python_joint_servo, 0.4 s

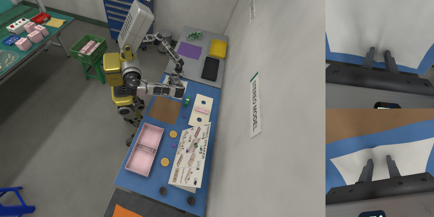R joints 82 11 -117 89 -98 62 23, 397 -15 793, 0 0 -100, -85 52 0, 33. L joints 80 25 -112 74 88 -63 -70, 497 146 793, 0 0 -100, -86 52 0, 26. Torso joints 436. Base. Camera 37 -858 1932, 18 51 -84, 97 -22 8
right.servo_j([1.434, 0.195, -2.038, 1.553, -1.714, 1.076, 0.403])
right.gripper.move(0.033)
left.servo_j([1.395, 0.442, -1.947, 1.296, 1.530, -1.097, -1.221])
left.gripper.move(0.026)
torso.move(0.436)
base.move(0.000, 0.000, 0.000)

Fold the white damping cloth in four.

right.servo_j([1.430, 0.203, -2.044, 1.557, -1.718, 1.073, 0.400])
right.gripper.move(0.013)
left.servo_j([1.388, 0.441, -1.945, 1.283, 1.531, -1.092, -1.235])
left.gripper.move(0.010)
